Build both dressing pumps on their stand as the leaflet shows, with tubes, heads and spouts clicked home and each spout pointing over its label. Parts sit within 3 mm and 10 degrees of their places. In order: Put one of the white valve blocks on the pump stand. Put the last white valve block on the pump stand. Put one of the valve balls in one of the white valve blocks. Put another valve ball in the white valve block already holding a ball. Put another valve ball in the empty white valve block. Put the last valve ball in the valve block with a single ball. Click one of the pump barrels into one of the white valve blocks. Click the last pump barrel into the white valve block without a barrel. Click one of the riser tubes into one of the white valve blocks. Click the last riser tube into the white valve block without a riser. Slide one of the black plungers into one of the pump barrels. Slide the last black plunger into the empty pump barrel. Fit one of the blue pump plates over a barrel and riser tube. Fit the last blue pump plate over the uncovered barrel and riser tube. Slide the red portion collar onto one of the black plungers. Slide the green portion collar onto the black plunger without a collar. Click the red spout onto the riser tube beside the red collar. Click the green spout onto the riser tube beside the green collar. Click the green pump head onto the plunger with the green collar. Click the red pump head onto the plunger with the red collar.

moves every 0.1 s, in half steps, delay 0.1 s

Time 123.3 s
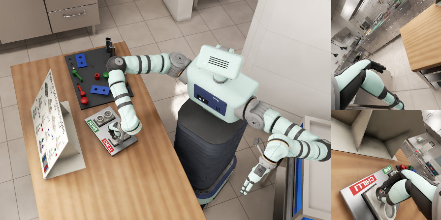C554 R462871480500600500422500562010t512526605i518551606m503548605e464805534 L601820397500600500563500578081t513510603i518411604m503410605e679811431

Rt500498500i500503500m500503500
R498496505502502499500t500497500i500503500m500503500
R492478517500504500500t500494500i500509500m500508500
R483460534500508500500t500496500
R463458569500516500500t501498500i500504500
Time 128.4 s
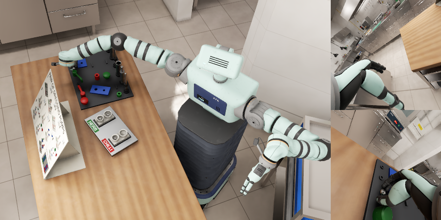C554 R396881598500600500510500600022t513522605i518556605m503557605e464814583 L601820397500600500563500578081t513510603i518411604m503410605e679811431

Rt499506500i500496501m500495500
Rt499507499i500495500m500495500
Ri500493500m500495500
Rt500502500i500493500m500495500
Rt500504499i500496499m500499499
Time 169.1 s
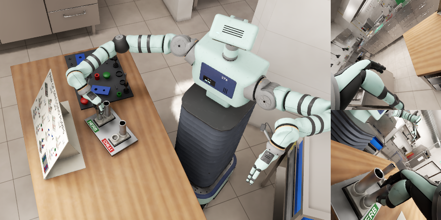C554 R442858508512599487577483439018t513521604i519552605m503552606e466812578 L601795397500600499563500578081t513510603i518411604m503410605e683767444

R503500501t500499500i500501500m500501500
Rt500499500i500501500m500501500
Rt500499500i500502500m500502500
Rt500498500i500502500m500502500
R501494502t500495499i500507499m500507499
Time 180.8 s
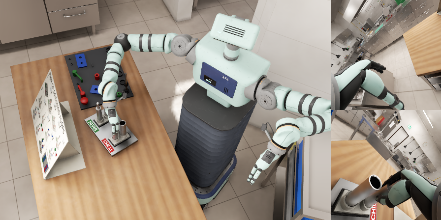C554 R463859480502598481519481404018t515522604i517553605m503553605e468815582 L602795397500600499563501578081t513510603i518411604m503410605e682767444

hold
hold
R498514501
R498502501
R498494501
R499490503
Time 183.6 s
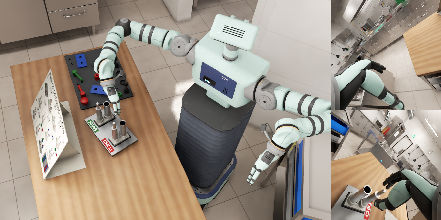C554 R464834496506598482534481408041t513513604i518566606m503566606e470799593 L601795397500600499563500578081t513510603i518411604m503410605e683767444

R511492607499466498500
R511496607499466498500
R514498608501464497500e550370513
R515500605501464497500e549368487
R514500603499466498500
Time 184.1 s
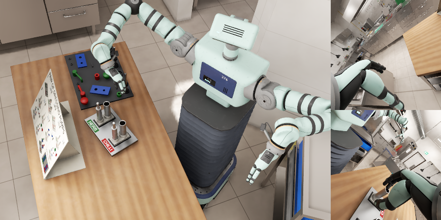C554 R467833525513598484562479424041t513513604i518566606m503566606e481775606 L601795397500600499563500578081t513510603i518411604m503410605e682767444

R511504607499468498500
R510508610501468497500
R511514607501466497500
R510522599501468497500
R508528571501478497500
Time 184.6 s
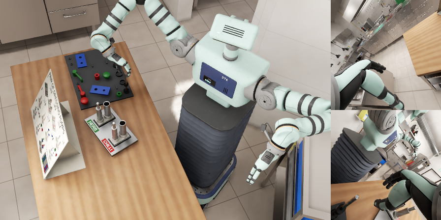C554 R470835550518597486579477444041t513513604i518566606m503566606e490758603 L601795397500600499563500578081t513510603i518411604m503410605e682767444

R506532541502488499500
R505522520
R501506508
R502500504502498499500
hold
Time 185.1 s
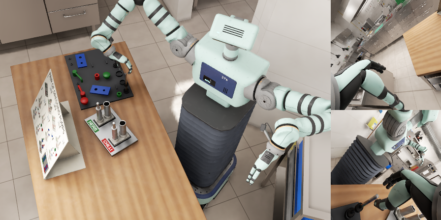C554 R471841560520597488585476453041t513513604i518566606m503566606e489760604 L601795397500600499563500578081t513510603i518411604m503410605e682767444

hold
hold
R503506501t500505500i500494500m500494500
R504516500
R503532501t500505500i500494500m500494500
R502544504t500504500i500494500m500494500
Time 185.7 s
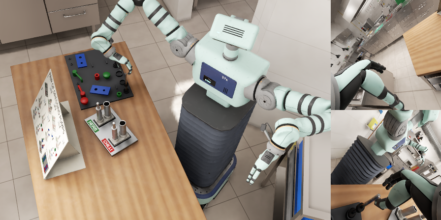C554 R472843560521597489585476453034t513516604i518562606m503562606e488761604 L601795397500600499563500578081t513510603i518411604m503410605e682767444

R501550502t500504500i500494500m500494500
R501550502t500504500i500494500m500494500
R503550501t500504500i500494500m500494500
R503548501t500504500i500494500m500494500
R503534501t500505500i500494500m500494500
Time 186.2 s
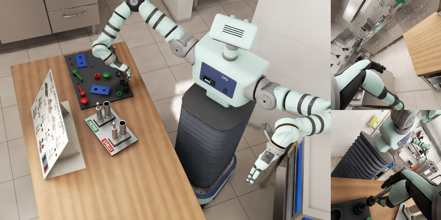C554 R472856561521597489585476453021t513521605i518554606m503554606e483772607 L601795397500600499563500578081t513510603i518411604m503410605e682767444

R501518502t500505500i500493500m500494500
R503506501t500505500i500493500m500494500
Rt500505500i500493499m500494499
Rt500505500m500498499
Rt500502500i500497499m500498499
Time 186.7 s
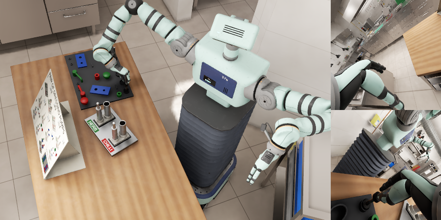C554 R472863560521597489585476453006t513527605i518545606m503546606e482777608 L601795397500600499563500578081t513510603i518411604m503410605e682767444

Rt500506498i500495498m501496498
Rt501510496i499492497m501494497
Rt501514495i499490496m501493497
R501500502i499491497
Rm500493497
R501496502m500492496
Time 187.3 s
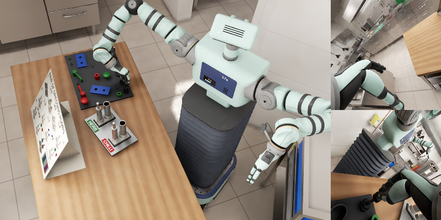C554 R472863560521597489585476453000t514530604i518540605m504545606e482777608 L601795397500600499563500578081t513510603i518411604m503410605e682767444

R501478502t500513496m500491496
R502454495t500511496i499495498
R503436472501498502500t500509497i499498499
R503428448501496502500i499497499
R503432428500496500500t500511496i499496498
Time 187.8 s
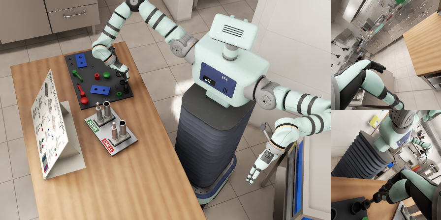C554 R471853556520597490586477454000t514531604i518539604m502544606e484771606 L601795397500600499563500578081t513510603i518411604m503410605e682767444

R500442419500494500500t500513496i499495498m502491496
R500450412498494501500t500514495
R499454410498494501500m502491495
R500458408498494501500t500513495
R501460405498494501500
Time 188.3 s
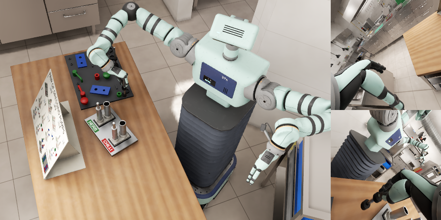C554 R471839533520598491588478459000t513531604i518539604m502544606e478784605 L601795397500600499563500578081t513510603i518411604m503410605e682767444

R502462403498494501500
R502464403500494500500t501513495i499492496m502492496
R503466404498496501500
R503470404498494501500
R501476405498494501500
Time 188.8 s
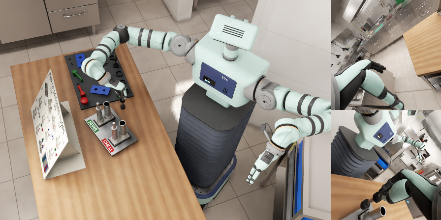C554 R471829506520598492591478464000t514531604i518538604m502544606e467802584 L601795397500600499563500578081t513510603i518411604m503410605e682767444

R501484410499494503500
R501500434
R500514461498498501500
R500514485
R500506500
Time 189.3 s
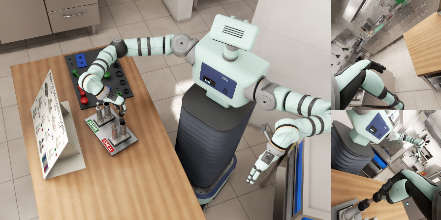C554 R471829487520598494593479468000t514531604i518538604m502544607e464804562 L601795397500600499563500578081t513510603i518411604m503410605e683767444

hold
hold
hold
hold
R502500505496500500500
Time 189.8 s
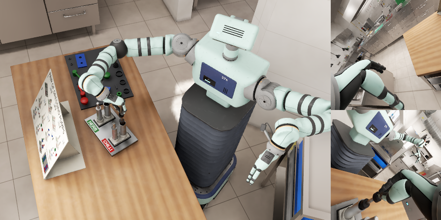C554 R471830487520598493593479468000t514531604i518538604m502544607e464805561 L601795397500600499563500578081t513510603i518411604m503410605e683767444

R505502506
R504506505496500500500
R502508504
R501512502
R501514502
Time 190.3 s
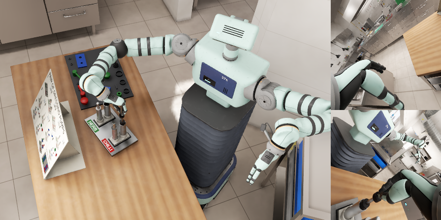C554 R471832488520597490592478469000t514531604i518538604m502544607e464806563 L601795397500600499563500578081t513510603i518411604m503410605e683767444

R501510502
hold
R501502502
hold
R501502502t501510497i499495498m501493497
R501506502t500503499i500498499m501498499
R501512502t500499500i500501500m500501500
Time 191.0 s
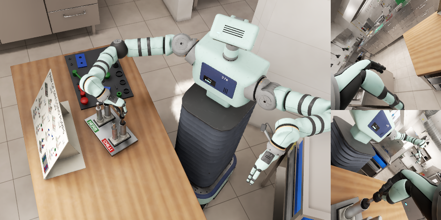C554 R471833488520597490592478469000t514531604i518539604m502544607e465807563 L601795397500600499563500578081t513510603i518411604m503410605e682767444

R501518502t500499500m500501500
R502524504t500498500i500502500m500502500
R500526504t500498500i500503500
R499528503t500494500i500509500m500507499
R501528502t500489500i501519500m500515498
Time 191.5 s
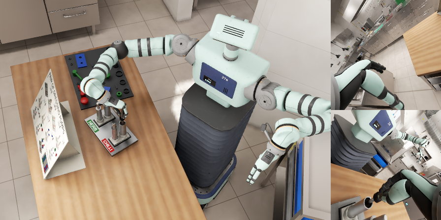C554 R472838488520597490592478469003t513528604i518540604m502547607e465809564 L601795397500600499563500578081t513510603i518411604m503410605e682767444

R501528502t499485500i500522501m501517498
R501528502t499486500i500518501m501514499
R499528503t500492500m501507500
R499528503t500498500
R501528502
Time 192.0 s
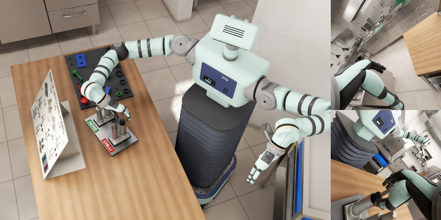C554 R471845488520597490592478469040t513512605i518565605m503565605e465812564 L601795397500600499563500578081t513510603i518411604m503410605e682767444

R501530502
R501530502
R501528502
R501526502
R499524503
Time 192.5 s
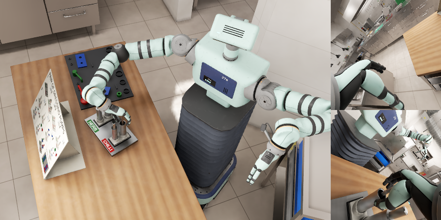C554 R472851488520597490592478469040t513513605i518566605m503566605e466815564 L601795397500600499563500578081t513510603i518411604m503410605e682767444

R499528503502500499500
R498528501
R496500500500500500500m500499500
hold
hold
